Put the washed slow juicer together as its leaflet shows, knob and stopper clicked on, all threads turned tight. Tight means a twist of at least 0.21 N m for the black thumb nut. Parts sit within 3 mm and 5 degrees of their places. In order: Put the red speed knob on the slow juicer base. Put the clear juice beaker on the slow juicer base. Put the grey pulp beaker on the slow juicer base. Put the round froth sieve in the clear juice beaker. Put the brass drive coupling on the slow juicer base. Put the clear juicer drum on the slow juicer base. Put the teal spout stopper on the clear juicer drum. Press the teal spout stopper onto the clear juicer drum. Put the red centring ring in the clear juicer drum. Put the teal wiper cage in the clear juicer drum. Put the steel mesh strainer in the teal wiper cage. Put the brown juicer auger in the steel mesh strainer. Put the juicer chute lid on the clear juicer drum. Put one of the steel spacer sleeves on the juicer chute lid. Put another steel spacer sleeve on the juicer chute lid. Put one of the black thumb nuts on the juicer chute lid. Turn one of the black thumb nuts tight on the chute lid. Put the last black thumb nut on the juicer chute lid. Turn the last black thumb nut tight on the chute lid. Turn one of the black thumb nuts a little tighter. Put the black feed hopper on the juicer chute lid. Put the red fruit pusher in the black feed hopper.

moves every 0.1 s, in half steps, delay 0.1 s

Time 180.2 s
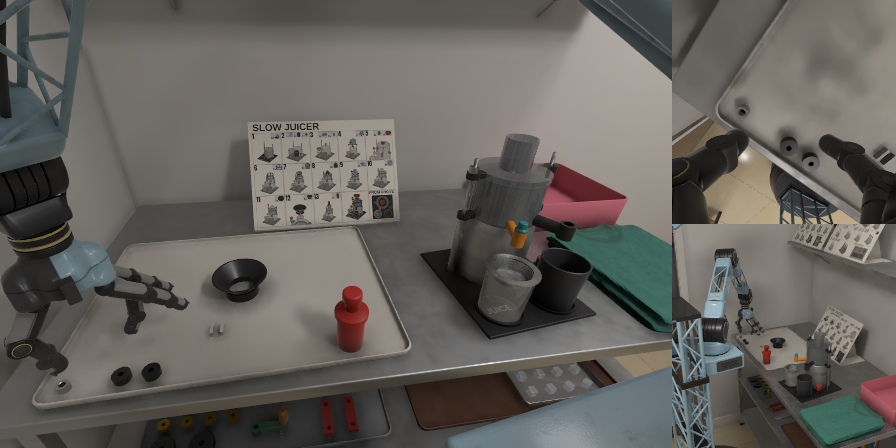C531 R410611340501600500569500573076t500450676i530624657m500549678r470625657e488462303

R472518487
R488512493
R498506499
hold
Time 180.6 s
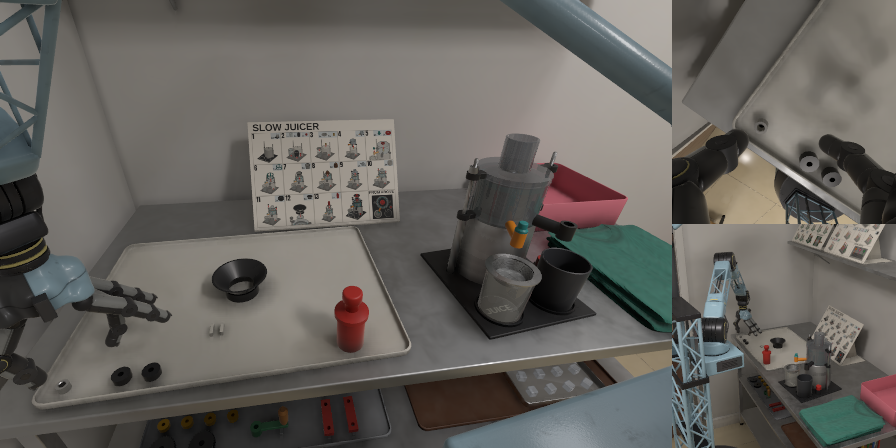C531 R405614337500600500569500572076t500450676i530624657m500549678r470625657e483468301

hold
hold
hold
R499510498
R499520498
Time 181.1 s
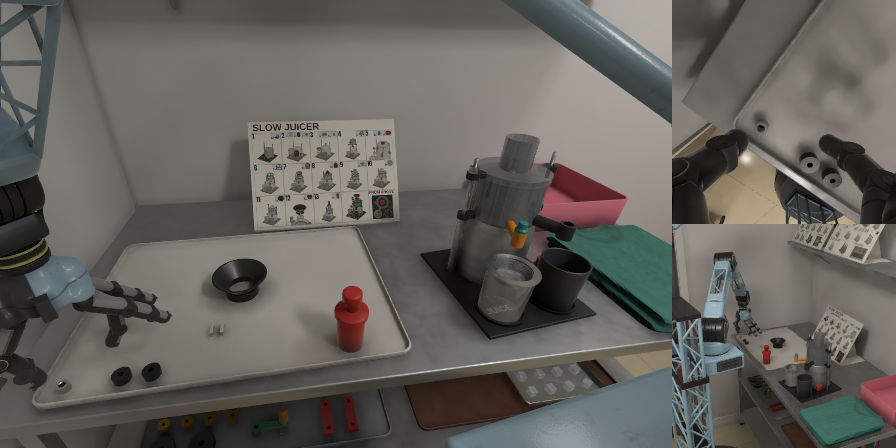C531 R405615338500600500569500572076t500450676i530624657m500549678r470625657e483468301

R499528498
R501526502
R506520507e497512513
R512512513e502504516
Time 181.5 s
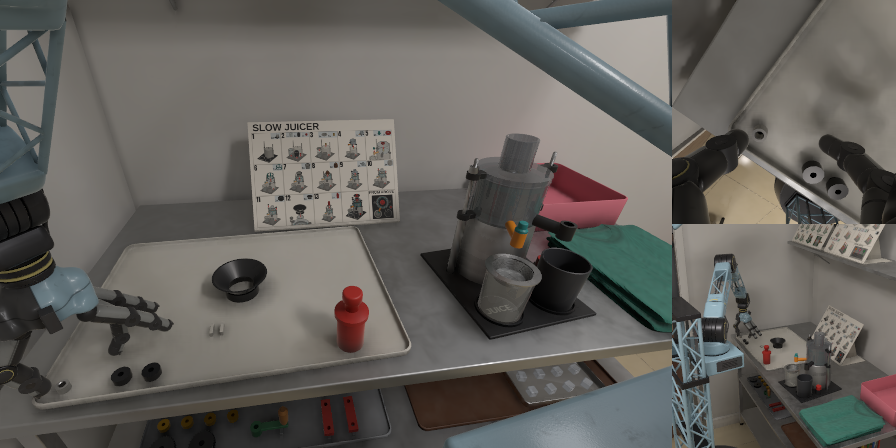C531 R404620337500600500569500572076t500450676i530624657m500549678r470625657e481471302

R519504517e506496515
R522498521e508492514
R522498521e510492514
R520500521e508494514
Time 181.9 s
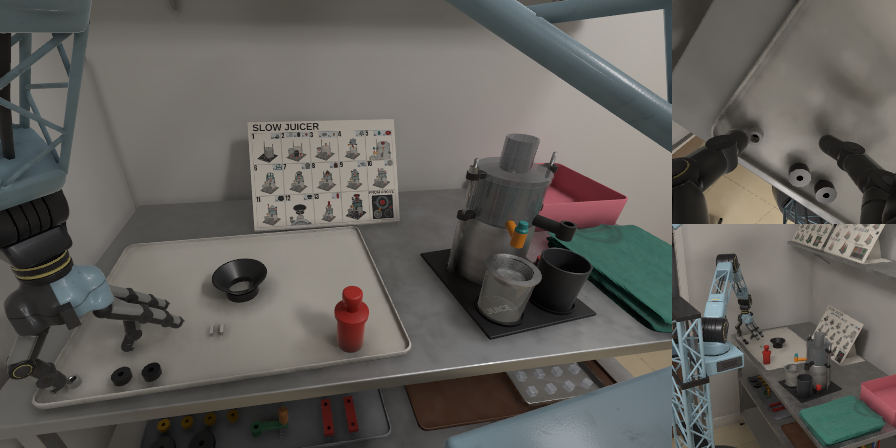C531 R408621341500600500569500572076t500449676i530624657m500549678r470625657e482470305

R517498518
R514492515
R508484506
R502474499
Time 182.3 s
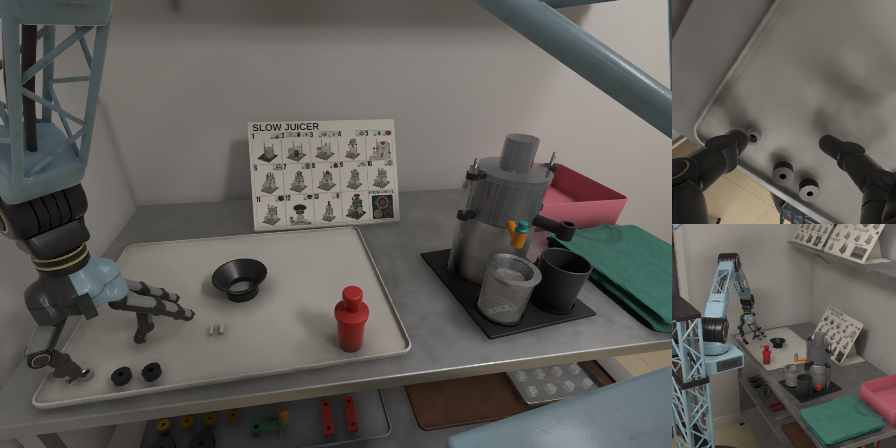C531 R411620344500600500569501572076t500449676i530624657m500549678r470625657e484469307

R497472497
R498476499
R499488498
hold
